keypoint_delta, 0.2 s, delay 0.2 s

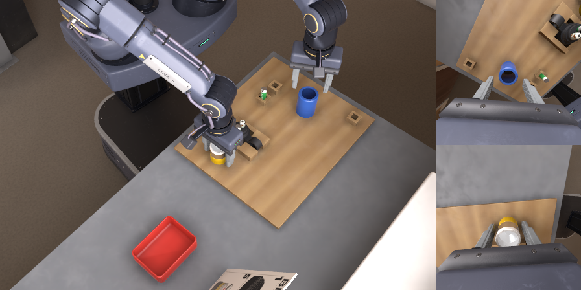R -18 1064 660, 0 100 0, -75 0 66, 58. L 206 977 801, 0 100 0, -98 0 21, 64. Base. Camera 1844, -2 84 54, 100 2 0

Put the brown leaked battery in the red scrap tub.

R502441503501499500501499500 L500500500 B500500500
